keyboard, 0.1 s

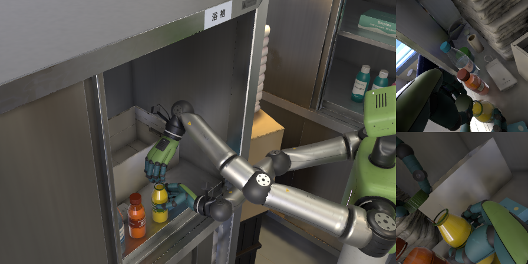R -97 1028 1060, -96 24 -13, -14 0 99, 51, tips 15 12 124, 21 77 125, 4 79 125, -12 79 122, -28 72 109. L -100 915 1055, 1 100 0, 63 0 78, 28, tips 16 -24 124, 20 -67 125, 4 -68 125, -12 -62 121, -28 -64 109. Camera 2151, 2 58 82, 100 -3 0

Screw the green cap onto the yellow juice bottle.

R> x17 thumb -1 -5 0 index 0 -1 0 middle 0 -2 0 ring 0 -2 0 L> x15
